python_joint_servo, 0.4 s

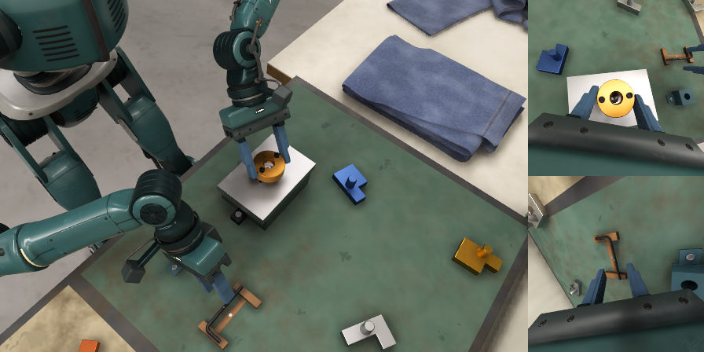R joints 55 29 -47 98 -142 95 134, 580 -164 50, 50 0 -87, -87 0 -50, 36. L joints 116 30 -119 115 66 -52 -103, 506 59 95, 57 -21 -80, -34 -94 0, 60. Torso joints 334. Base. Camera 739 -323 746, -29 46 -84, 78 62 7
right.servo_j([0.964, 0.504, -0.816, 1.706, -2.482, 1.650, 2.347])
right.gripper.move(0.036)
left.servo_j([2.031, 0.521, -2.085, 2.011, 1.144, -0.903, -1.795])
left.gripper.move(0.060)
torso.move(0.334)
base.move(0.000, 0.000, 0.000)

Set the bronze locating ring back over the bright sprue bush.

right.servo_j([0.964, 0.504, -0.816, 1.707, -2.481, 1.651, 2.347])
left.servo_j([2.004, 0.516, -2.094, 2.013, 1.101, -0.903, -1.761])
left.gripper.move(0.050)
